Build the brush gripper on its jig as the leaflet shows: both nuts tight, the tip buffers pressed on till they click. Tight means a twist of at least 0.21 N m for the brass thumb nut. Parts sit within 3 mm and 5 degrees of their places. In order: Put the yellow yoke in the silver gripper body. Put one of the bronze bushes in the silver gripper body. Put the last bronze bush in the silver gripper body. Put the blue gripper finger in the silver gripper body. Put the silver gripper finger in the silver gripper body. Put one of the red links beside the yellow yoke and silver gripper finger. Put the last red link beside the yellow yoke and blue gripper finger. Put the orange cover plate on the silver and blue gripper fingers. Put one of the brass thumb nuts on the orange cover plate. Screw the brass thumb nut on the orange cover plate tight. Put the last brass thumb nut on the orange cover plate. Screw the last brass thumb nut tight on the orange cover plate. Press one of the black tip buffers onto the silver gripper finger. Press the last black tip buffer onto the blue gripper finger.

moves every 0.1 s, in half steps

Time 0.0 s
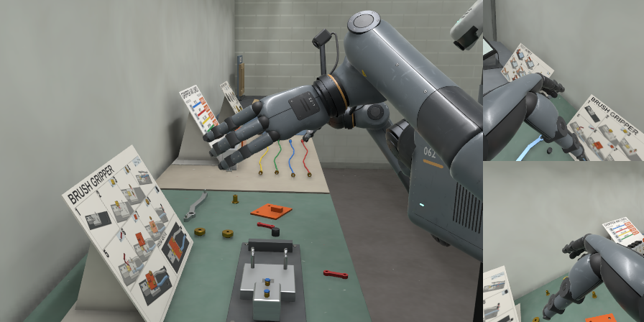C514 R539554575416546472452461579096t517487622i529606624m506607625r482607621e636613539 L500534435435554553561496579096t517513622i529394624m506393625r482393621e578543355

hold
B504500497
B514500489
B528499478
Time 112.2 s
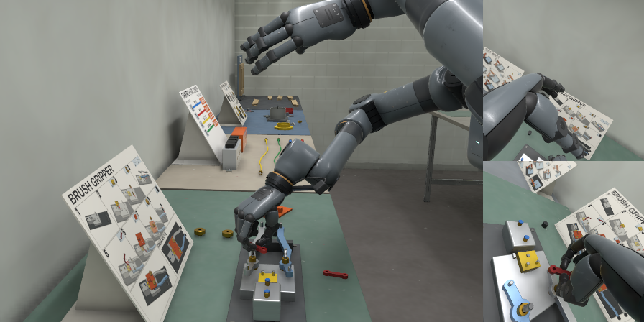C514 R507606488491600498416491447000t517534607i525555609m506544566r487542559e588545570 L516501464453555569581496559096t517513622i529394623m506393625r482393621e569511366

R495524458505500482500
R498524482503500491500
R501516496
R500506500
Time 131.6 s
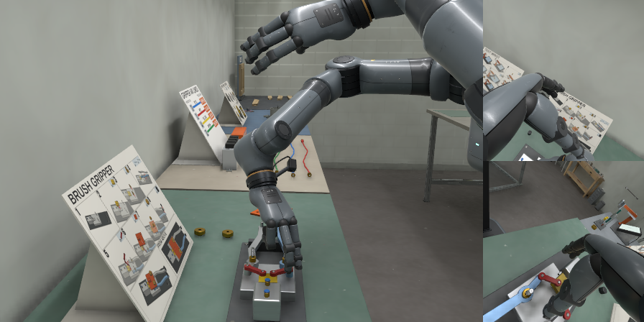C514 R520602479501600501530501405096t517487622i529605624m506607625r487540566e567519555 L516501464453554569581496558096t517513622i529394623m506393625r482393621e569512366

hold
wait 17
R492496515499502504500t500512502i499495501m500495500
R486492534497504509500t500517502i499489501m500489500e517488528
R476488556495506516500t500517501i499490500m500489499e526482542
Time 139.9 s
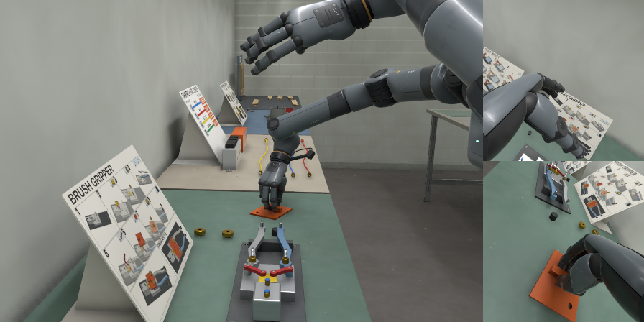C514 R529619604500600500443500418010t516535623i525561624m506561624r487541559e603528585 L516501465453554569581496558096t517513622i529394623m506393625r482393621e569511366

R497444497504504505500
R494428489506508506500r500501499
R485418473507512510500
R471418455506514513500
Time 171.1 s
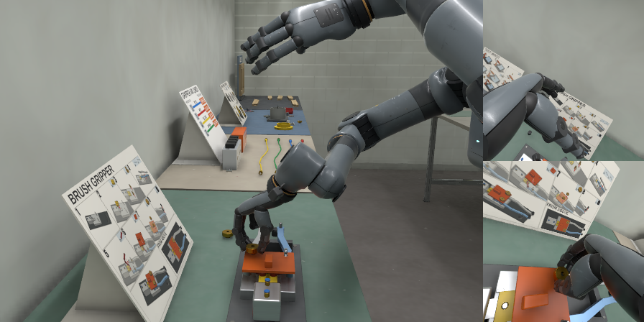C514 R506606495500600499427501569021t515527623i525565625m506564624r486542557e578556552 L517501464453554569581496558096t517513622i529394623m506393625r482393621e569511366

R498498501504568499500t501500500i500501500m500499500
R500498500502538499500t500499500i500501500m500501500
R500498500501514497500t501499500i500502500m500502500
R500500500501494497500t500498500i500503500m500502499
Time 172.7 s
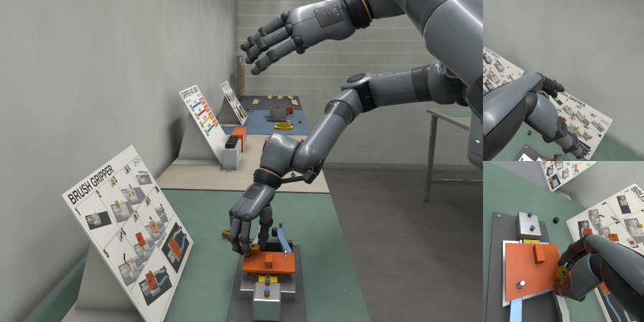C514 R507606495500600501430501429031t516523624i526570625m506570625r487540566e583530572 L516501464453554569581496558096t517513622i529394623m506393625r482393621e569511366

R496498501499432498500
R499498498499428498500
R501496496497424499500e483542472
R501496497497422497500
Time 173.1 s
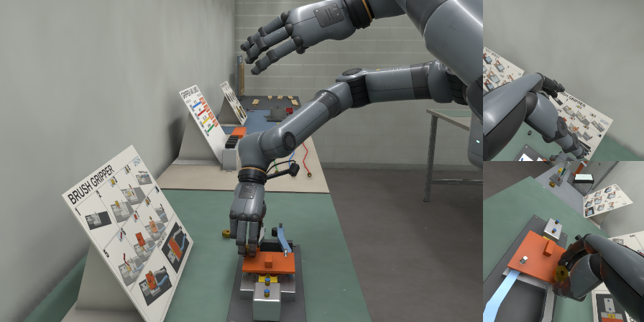C514 R506605495499600501476501403031t516523624i526570625m506570625r487540566e578530567 L516501464453554569581496558096t517513622i529394623m506393625r482393621e569511366

R500498500499410496500
R499496498499398498500t501503500i500498500m500497500
R501498496499414496500t501505500i500495500m500494500
R501498496499446496500t500505500
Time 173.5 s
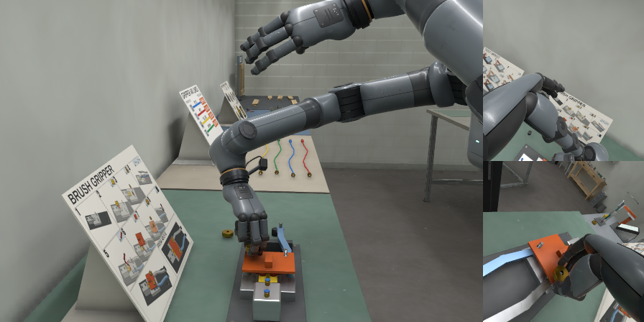C514 R506605494499600500540500408027t517525624i525568625m506568625r487540566e569536553 L516501464453555569581496559096t517513622i529394623m506393625r482393621e569511366

R502498499499476498500t500502500i500499500m500494500
R503498501502496499500t500499500m500494500
R503500501502512499500m500494500
R500500500502530499500t501507498i500495499m500497498
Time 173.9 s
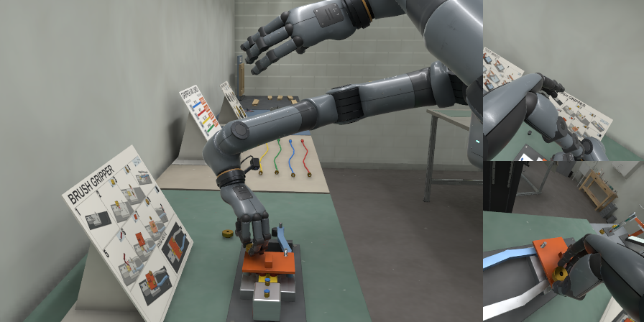C514 R506605494500600500548500412025t517524624i525568625m506563626r487540566e568536550 L516501464453554569581496558096t517513622i529394623m506393625r482393621e569511366

R501502502502562499500t501515497i499492499m500495497r500500497e531490557
R501502504501592502500t502521494i499490497m500493495
R503502503501598502500m500494497r500500497
R505502503500590500500t503519495i499489497m500493498r500500497
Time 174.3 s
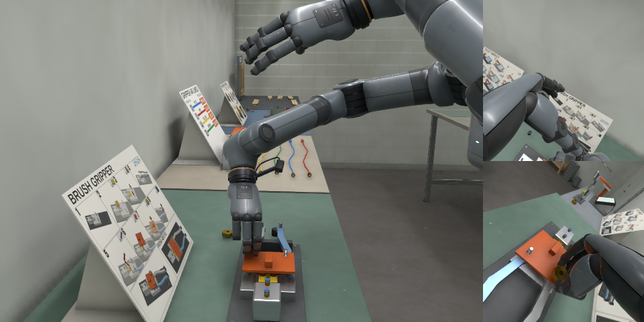C514 R505605495499600501491501400020t515528623i525566625m506561624r487540563e576533564 L516501465453554569581496558096t517513622i529394623m506393625r482393621e569511366

R504502501500584500500t504518495m500493497r500500497e530470541
R504502499500578500500m500492497r500500497e529486533
R504502499498574501500r500500497
R505502496499576503500
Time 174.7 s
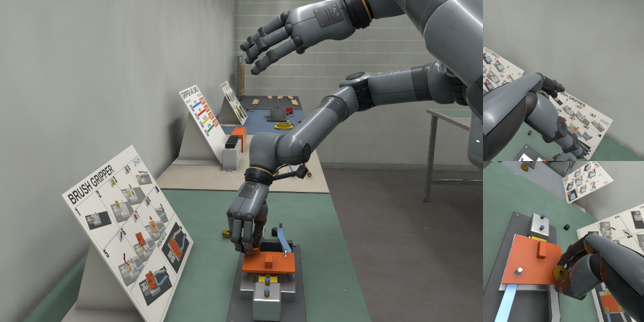C514 R506605495501600501438501421020t515528623i525566625m506561624r487540560e582531571 L516501464453554569581496558096t517513622i529394623m506393625r482393621e569511366

R505502496501582502500
R503500495499590503500t505518495m500493497r500501498
R503500495499600503500
R503500495501608502500
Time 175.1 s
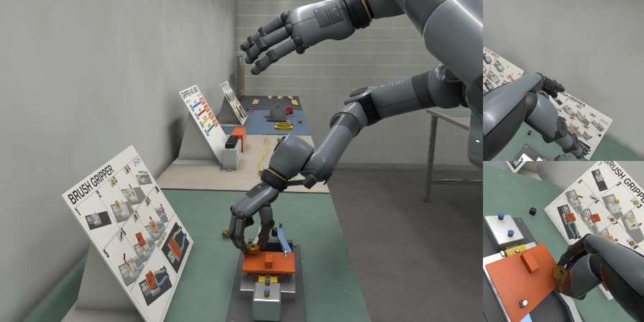C514 R506605495501600500403501475020t516527623i525566625m506561624r487541557e586542570 L516501465453555569581496558096t517513622i529394623m506393625r482393621e569511366

R500500494501612502500r500502499e473560442
R500500494501614502500
R498498494501612502500
R498498494503612501500i499490497m500494498e462544401
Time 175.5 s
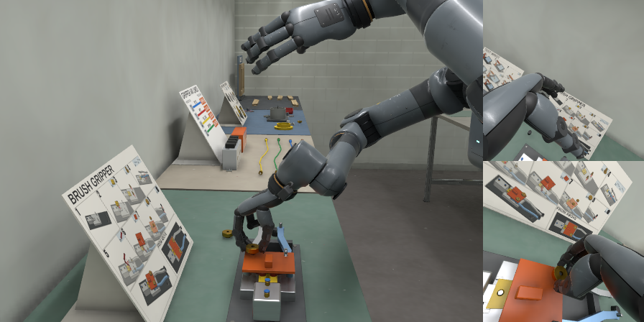C514 R507606496500600499416501554020t516527623i525565625m506560624r486543556e580555556 L517501465453554569581496558096t517513622i529394623m506393625r482393621e569511366

R498498494503594501500t502509498i500495499m500497499
R496498495503566501500t501500500i500501500m500500499
R496498495502536499500t501499500i500501500m500501500
R496498495500514500500t501499500i500502500m500501500
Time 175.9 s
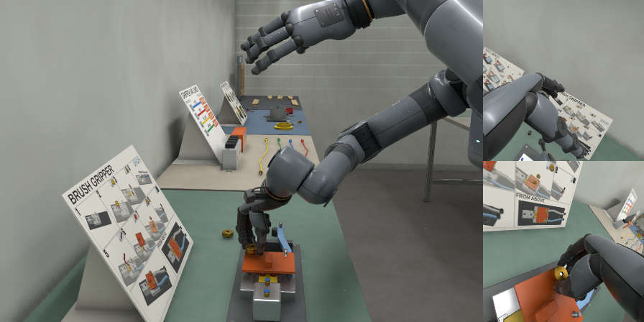C514 R507606495501600500453500588024t515525624i525567625m506563624r486543556e576560542 L517501464453554569581496558096t517513622i529394623m506393625r482393621e569511366

Rt501498500i500502500m500501500
Rt501497500i500503500m500502499
Rt501496500i500503500m500502499
Rt500498500m500502499
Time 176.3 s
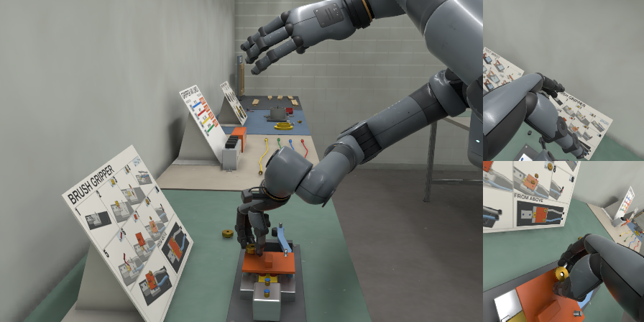C514 R506606495500600500454500589030t516522624i526570625m506566624r486543556e576560542 L516501464453554569581496558096t517513622i529394623m506393625r482393621e569511366

R500500500t500501500
R500500500500498500500t500501500
R501500502500488500500
R500500500500476500500m500499500e502488527
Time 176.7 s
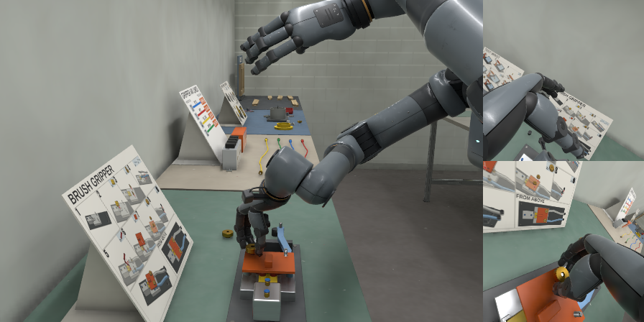C514 R506606495500600500451500587031t516522624i526571625m506567624r486543556e576559543 L516501464453554569581496558096t517513622i529394623m506393625r482393621e569511366

R500500500500448500500
R500500500498416501500m500501500r500499502
R503502501497396499500e534458592
R503500501499388498500m500501500
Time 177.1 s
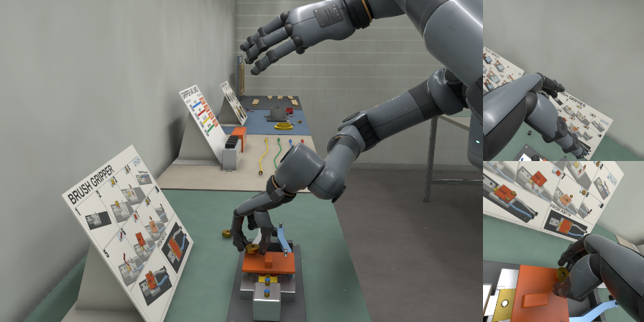C514 R506606494500600500412500548031t516522624i526571625m506568624r487542558e580553557 L516501464453554569581496558096t517513622i529394623m506393625r482393621e569511366

R501500502497388499500t500501500m500502500r500499502
R500500500497388499500r500499505e532442566
R500500500497392499500t501501500i500499500r500499505
R500500500497398499500m500501501r500499505e498430528
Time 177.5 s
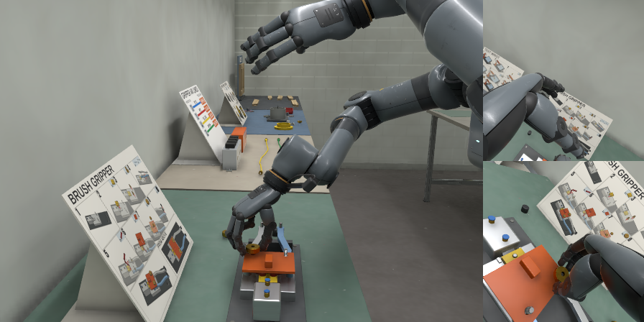C514 R507606494501600502405501469031t516523624i526571625m506570624r487541562e586541570 L516501464453554569581496558096t517513622i529394623m506393625r482393621e569511366

R500500500496406499500r500499504
R497498503496418499500e477432499
R497498503497428499500r500500502
R496496501499430498500
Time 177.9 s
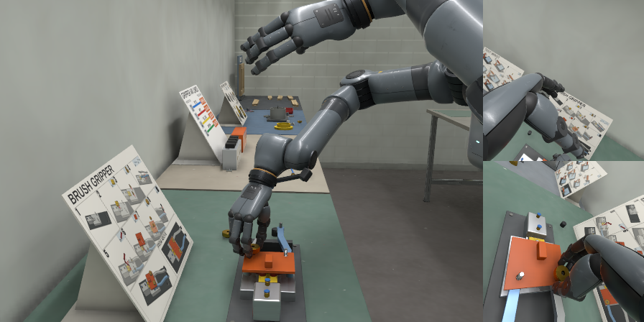C514 R506606495500600501441501419031t517523624i526570625m506570625r487540566e581528571 L516501464453554569581496558096t517513622i529394623m506393625r482393621e569511366

R499498498499426498500e477512474
R501496496497424499500e482542470
R501498497497418499500
R501498497497406497500
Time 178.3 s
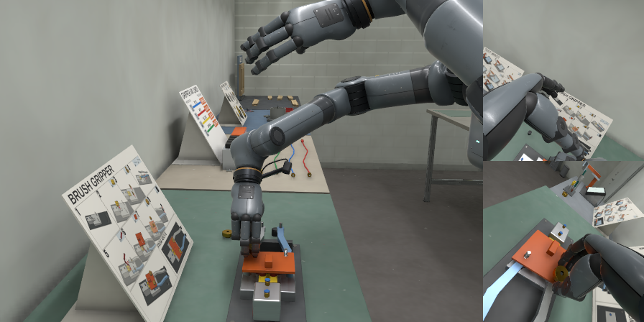C514 R506606495499600501493501400031t517523624i526570625m506570625r487540567e576533564 L516501464453554569581496558096t517513622i529394623m506393625r482393621e569511366

R501498496497400497500t500503500i500495500m500496500
R501496496499420498500t500505500i499494500m500494500
R499498498499452498500t500505500i499493500m500494500
R500498500501480497500t500499500i500498500m500494500
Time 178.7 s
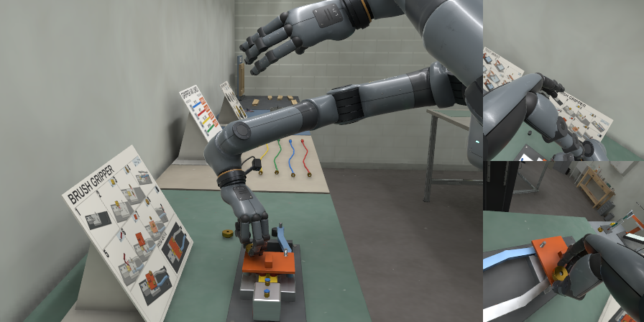C514 R506606494499600499547500412025t517525624i525567626m506565625r487540567e568537550 L516501464453554569581496558096t517513622i529394623m506393625r482393621e569511366

R503498501502500499500t500499500i500498499m500494500
R503500501502516499500m500494500
R501502502500534500500t501508499i499493499m500498499
R499502503503568501500t501516497i499491498m500496497r500500497e534492560
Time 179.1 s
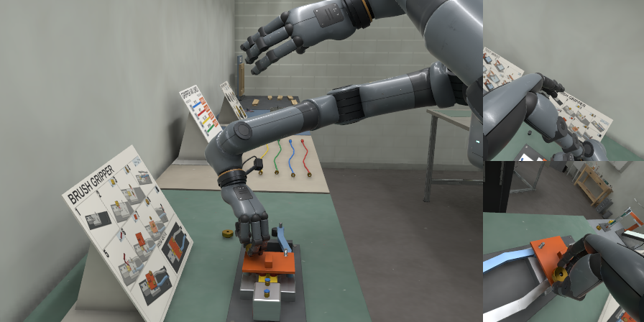C514 R506605494500600500538500408024t517523624i525565625m506561626r487540567e569537553 L516501464453554569581496558096t517513622i529394623m506393625r482393621e569511366

R501502504503596501500t502522494i499488497m500493495
R501502504500598500500r500500497e548474573
R501502504498588501500i499488496r500500497
R501502502501582502500m500491496r500500497
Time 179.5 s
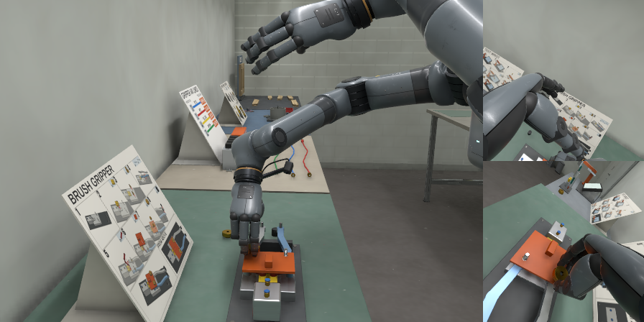C514 R506605495500600501473501404021t515527623i525566625m506562624r487540563e578532567 L517501464453554569581496558096t517513622i529394623m506393625r482393621e569511366

R502502499501578502500t504518495i499487496r500500497e531496532
R502502499498574501500
R502502499498576501500m500492497r500500497
R504502499501584502500
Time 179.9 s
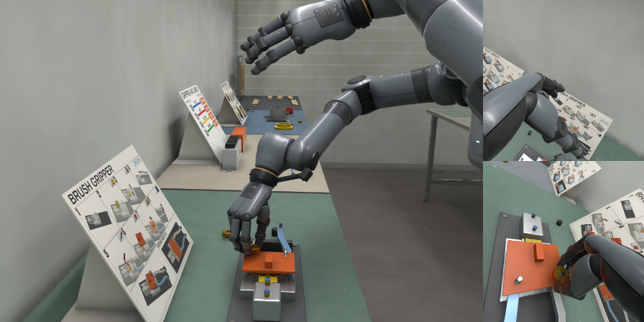C514 R506606495501600500426501433021t516526624i525565625m506562624r487540560e584534572 L516501465453554569581496558096t517513622i529394623m506393625r482393621e569511366

R503500497501592502500
R501500497501602502500r500501499
R501500497501608502500
R501500497501612502500
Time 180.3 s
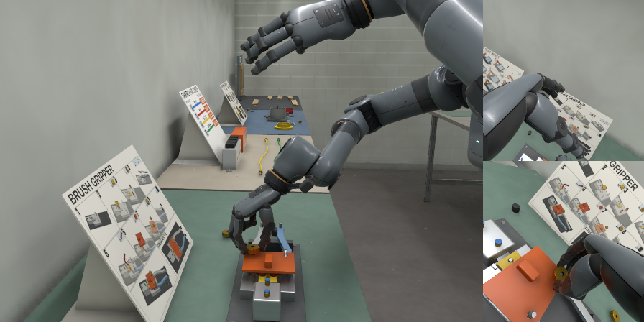C514 R506606495501600500400501499021t516526624i525565625m506562624r487541558e585547567 L517501465453555569581496558096t517513622i529394623m506393625r482393621e569511366

R501500497503614501500r500501499e464552421
R499498496503614501500
R499498496503612501500t503517495i499490497m500493497r500501499
R501498496503588501500t502507499i500496499m500497499e472530419
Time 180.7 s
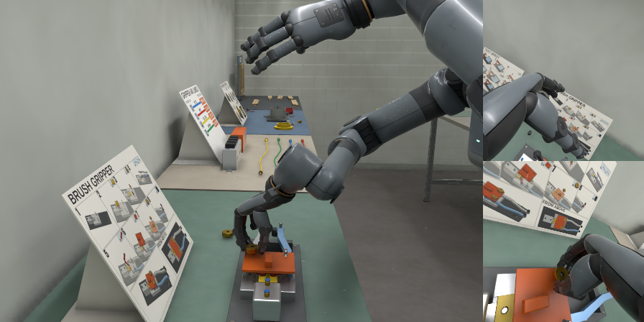C514 R506606495500600499432501573021t515525624i525564625m506562624r487542557e578558549 L517501465453554569581496558096t517513622i529394623m506393625r482393621e569511366

R501498496503558501500t501500500i500501500m500501500r500499501
R499498496502528499500t501499500i500501500m500501500
R499498498500508500500t501498500i500502500m500501500
R499498498500488500500t500498500i500502500m500501499
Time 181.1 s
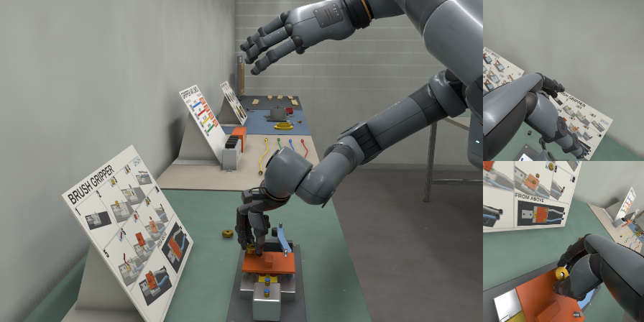C514 R506606495500600500453500588025t516524624i525567625m506565625r487541558e576560542 L516501464453554569581496558096t517513622i529394623m506393625r482393621e569511366

R500500500500472500500t500496500i500504500m500503499
R500500500500442500500t500498500m500503499
R500502500500412500500e524466583
R501502502497394499500m500501500
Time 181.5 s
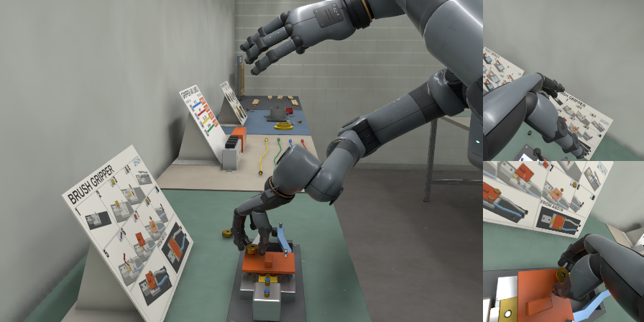C514 R506606494500600501421500562031t516521624i526570625m506568624r487541558e579556553 L516501464453554569581496558096t517513622i529394623m506393625r482393621e569511366

R501500502497388499500t500501500m500502501r500499504
R503500501497386499500t501502500r500499506e538446578
R502500499497388499500r500499506
R500498500498394501500m500501500r500500505
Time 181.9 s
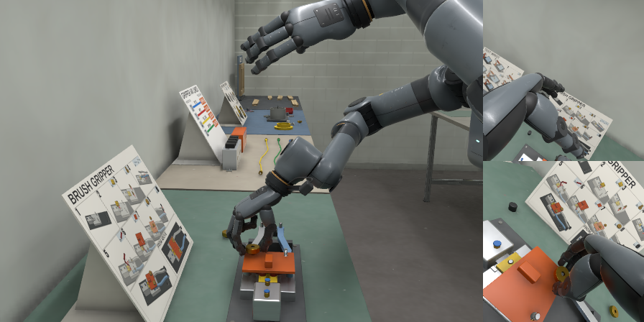C514 R507606495501600501401501483031t516523624i526571625m506570625r487540563e586545568 L517501465453554569581496558096t517513622i529394623m506393625r482393621e569511366

R500500500496402499500e494424527
R499500503497410499500
R497498503497420499500r500500501
R498498501497428499500
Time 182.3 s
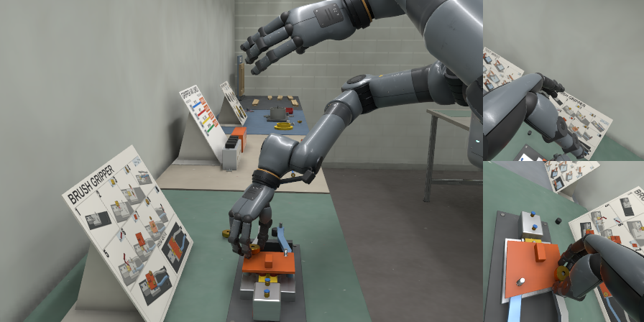C514 R506606495500600501433501426031t517523624i526571625m506570625r487540566e583531571 L516501464453554569581496558096t517513622i529394623m506393625r482393621e569511366

R498498501497430499500
R497496499497426499500
R499496496497422499500e476544464
R501498497499416496500
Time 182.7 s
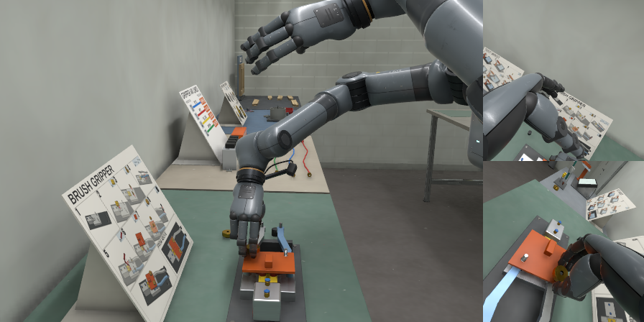C514 R506606495499600501481500402031t517523624i526571625m506570625r487540566e577532566 L516501464453554569581496558096t517513622i529394623m506393625r482393621e569511366

R502500499499404496500
R499494496497404499500t500505500i499493500m500495500
R501496496499426498500m500494500
R501498497501456497500t500505500i499492500m500494500
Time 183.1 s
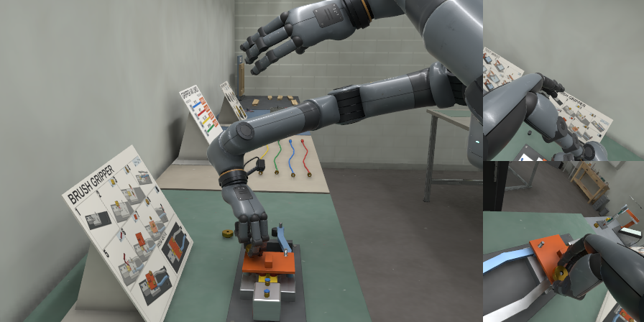C514 R506606494499600500543500410025t517525624i525567626m506567625r487540566e569537552 L516501464453554569581496558096t517513622i529394623m506393625r482393621e569511366

Rt500500499i500498499m500494500
R501500502500504500500m500494500
R501500502500520500500m500497500
R501500502502542499500t501508498i499492498m500498498
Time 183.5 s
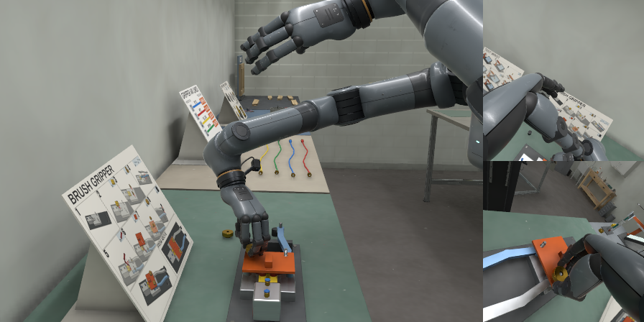C514 R506606494499600500544500410024t517524623i525567625m506562626r487540566e568537551 L516501464453554569581496558096t517513622i529394623m506393625r482393621e569511366

R501502502502576499500t501516497i499489498m500495497r500500497e540490567
R501502504503598501500t502521495i499487497m500492496
R503500503501596502500t503520495r500500497
R503502503500590500500i499486496r500500497
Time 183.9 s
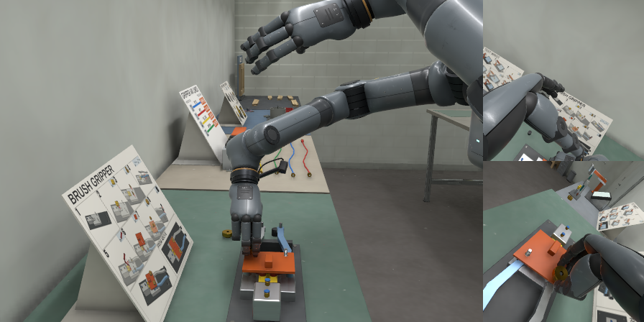C514 R506606495500600502484502401020t515527623i525565625m506561624r487540564e577534565 L517501464453554569581496558096t517513622i529394623m506393625r482393621e569511366

R503502501500584500500r500500497
R504502501499578503500r500500497
R504502499499576503500
R504502499498580501500t504519495r500501497
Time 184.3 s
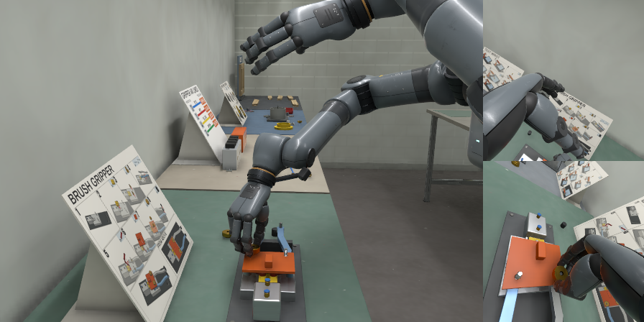C514 R506606495500600501432501426020t515527623i525565625m506561624r487540560e584533571 L516501464453554569581496558096t517513622i529394623m506393625r482393621e569511366

R503502497500588500500
R503500497501596502500
R503500497501604502500t505519495i499487496r500501499
R503500495501612502500
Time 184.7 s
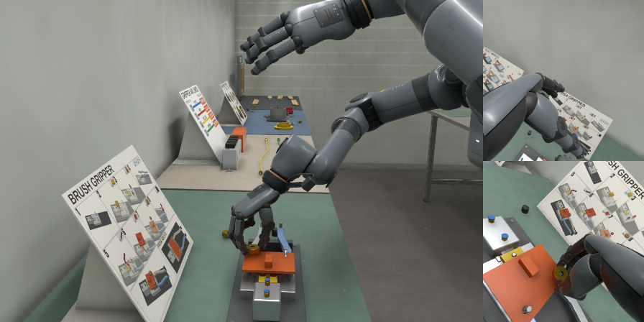C514 R506606495501600500401501486020t515526623i525565625m506561624r487541558e586546569 L516501465453555569581496558096t517513622i529394623m506393625r482393621e569511366

R501500496501614502500
R501500496501614502500t505519495r500501499e464554415
R501498496503612501500
R498498494504604501500t503513497i499492498m500496498
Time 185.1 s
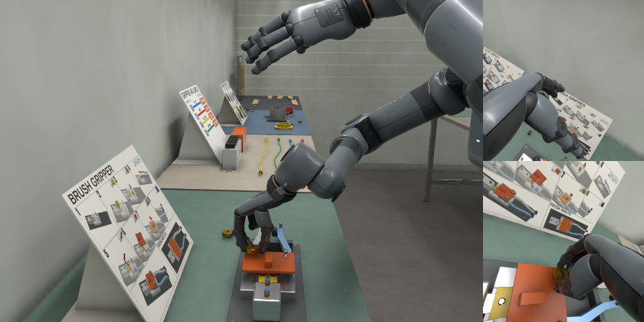C514 R507606496501600499423501564020t516526623i525565625m506561624r486542557e580558552 L517501465453554569581496558096t517513622i529394623m506393625r482393621e569511366

R498498494503576501500t501503500i500498500m500499500r500499500
R498498494503546501500t500499500i500501500m500501500r500499501e483508455
R499498496500522500500t501499500i500501500m500501500
Rt501498499i500502499m500501499
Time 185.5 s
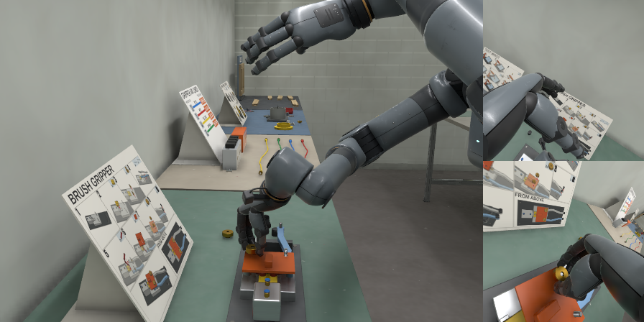C514 R507606495500600500454500589025t515524624i525567626m506564625r487542557e577561541 L516501464453555569581496558096t517513622i529394623m506393625r482393621e569511366

Rt501498500i500502500m500501499
Rt501496500i501505499m500506499r500500502
Rt501498501i500504500m500507500r500499505
Rt501501500i500502500m500506500r500499505
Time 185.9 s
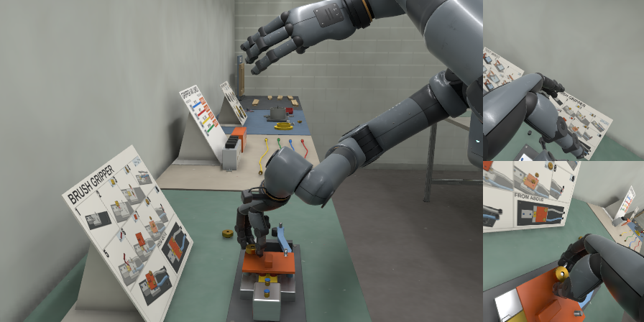C514 R506606495500600499454501589033t516521624i526571625m506569624r487541560e576561541 L516501464453554569581496558096t517513622i529394623m506393625r482393621e569511366

R500500500500498500500m500502500r500499506
R500500500500492500500i500499500m500499500
R501500502500482500500r500500503
R501500502500464500500r500500502
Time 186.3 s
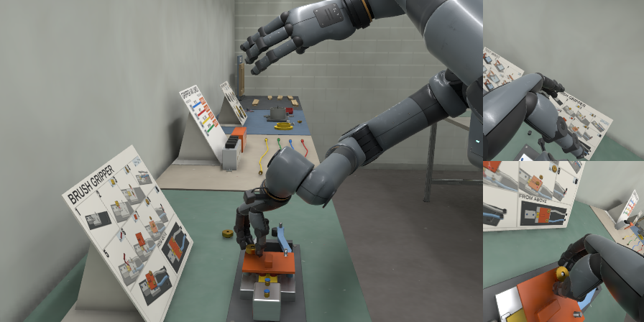C514 R506606495500600500448500585031t516523623i526571625m506570624r487540565e577561543 L516501464453554569581496558096t517513622i529394623m506393625r482393621e569511366

R500500500500430500500
R498502501498402501500e529462590
R501500502498390501500
R503500501497388499500
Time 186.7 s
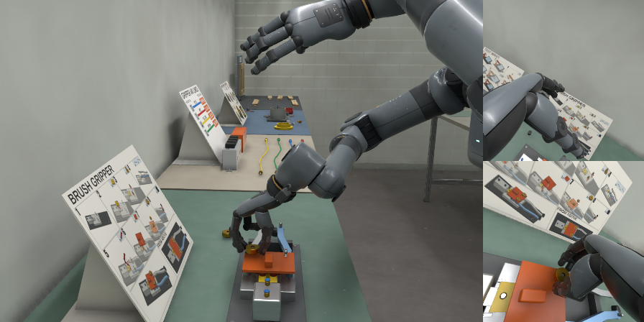C514 R506606495500600501407500537031t517523623i526571625m506570624r487540567e582554559 L516501464453554569581496558096t517513622i529394623m506393625r482393621e569511366

R503502501497386499500e532444574
R500500500497390499500
R498498501497396499500
R500500500497404499500e488424521
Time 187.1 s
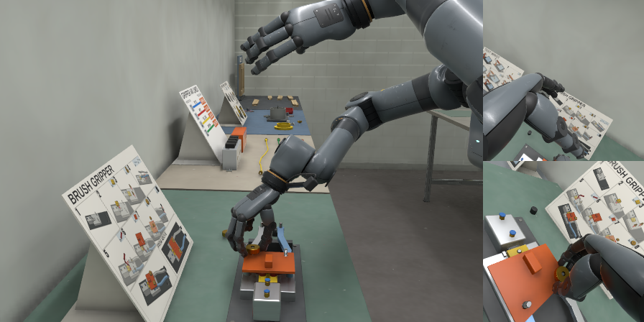C514 R507606495501600502409502458031t517523623i526571625m506570624r487540567e586542571 L516501464453554569581496558096t517513622i529394623m506393625r482393621e569511366

R498498501496414499500
R497498503497422499500
R497498503497426499500
R498498501497426499500
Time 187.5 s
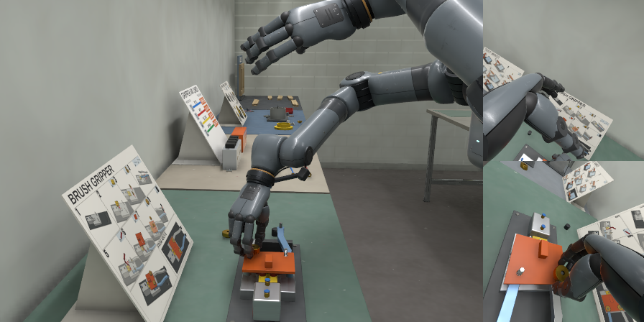C514 R506606495500600501448501414031t517523623i526570625m506570624r487540567e581530570 L516501464453554569581496558096t517513622i529394623m506393625r482393621e569511366

R499496496497422499500e474528466
R500496494497418499500e473550456
R501498497499406496500
R501498497499398496500t500502500i500497500m500498500
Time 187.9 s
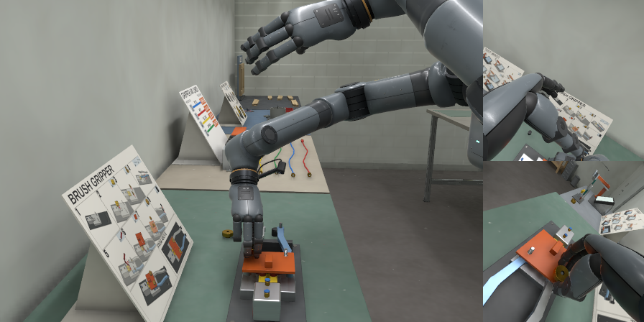C514 R506606495499600501498501400031t517523623i526570625m506570624r487540567e575537561 L516501464453555569581496558096t517513622i529394623m506393625r482393621e569511366

R501496496497416497500t500505500i499494500m500495500
R501498496499444498500i499494500
Rt500499500i500498499m500495500
R502498499502496499500t500499500i500499499m500495500
